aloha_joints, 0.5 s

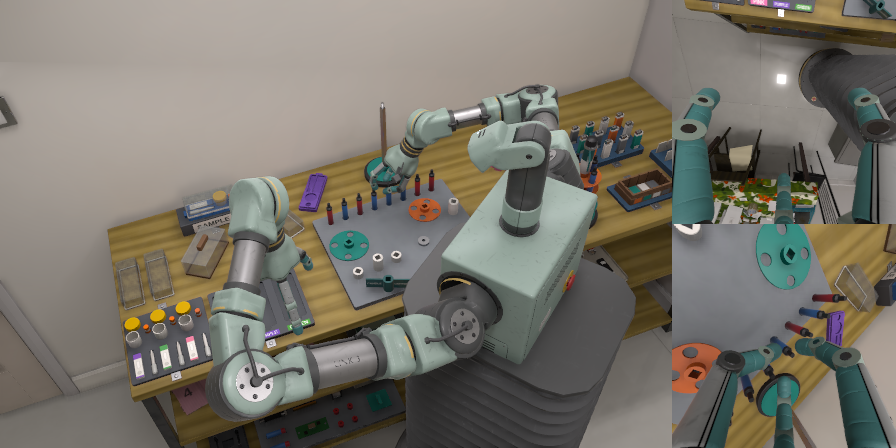R joints 58 64 -71 108 86 -66 73, 522 -311 136, 40 25 -88, 91 -24 35, 34, tips 0 -12 147, 20 11 147, -35 21 147. L joints 129 62 -91 120 -110 139 -79, 337 302 463, 0 0 -100, 0 -100 0, 142, tips 0 82 147, 71 -41 147, -71 -41 147. Torso joints 427. Base. Camera -240 797 1429, 45 -52 -73, -81 -58 -8
[2.248, 1.074, -1.586, 2.093, -1.911, 2.427, -1.385, 1.00, 0.000, 0.082, 0.147, 0.071, -0.041, 0.147, -0.071, -0.041, 0.147, 1.009, 1.126, -1.242, 1.887, 1.504, -1.152, 1.278, 0.24, 0.000, -0.012, 0.147, 0.020, 0.011, 0.147, -0.035, 0.021, 0.147, 0.427, 0.000, 0.000, 0.000]

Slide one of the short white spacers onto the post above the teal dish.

[2.248, 1.074, -1.586, 2.093, -1.911, 2.427, -1.385, 1.00, 0.000, 0.082, 0.147, 0.071, -0.041, 0.147, -0.071, -0.041, 0.147, 0.966, 0.991, -1.286, 2.051, 1.460, -1.174, 1.159, 0.24, 0.000, -0.012, 0.147, 0.020, 0.012, 0.147, -0.035, 0.021, 0.147, 0.427, 0.000, 0.000, 0.001]
